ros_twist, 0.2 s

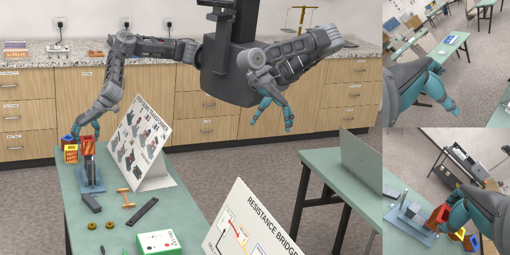R 669 -190 177, -2 -7 -100, 93 -35 1, 51, tips 16 10 124, 21 76 125, 4 75 125, -12 75 122. L 407 497 433, 14 1 -99, 65 -76 8, 96, tips 15 12 123, 21 -106 124, 4 -106 125, -13 -107 122. Base. Camera 1577 1242 1024, -66 -62 -42, -71 70 8

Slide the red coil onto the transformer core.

right_twist: {linear: {x: 0.001, y: 0.003, z: -0.036}, angular: {x: -0.02, y: 0.04, z: 0.00}}
right_gripper: {position: 0.036}
right_thumb: {thumb_x: 0.000, thumb_y: 0.000, thumb_z: 0.000}
right_index: {index_x: 0.000, index_y: 0.000, index_z: 0.000}
right_middle: {middle_x: 0.000, middle_y: 0.000, middle_z: 0.000}
right_ring: {ring_x: 0.000, ring_y: 0.000, ring_z: 0.000}
left_twist: {linear: {x: 0.000, y: 0.000, z: 0.000}, angular: {x: 0.00, y: 0.00, z: 0.00}}
left_gripper: {position: 0.096}
left_thumb: {thumb_x: 0.000, thumb_y: 0.000, thumb_z: 0.000}
left_index: {index_x: 0.000, index_y: 0.000, index_z: 0.000}
left_middle: {middle_x: 0.000, middle_y: 0.000, middle_z: 0.000}
left_ring: {ring_x: 0.000, ring_y: 0.000, ring_z: 0.000}
cmd_vel: {linear: {x: 0.000, y: 0.000}, angular: {z: 0.00}}
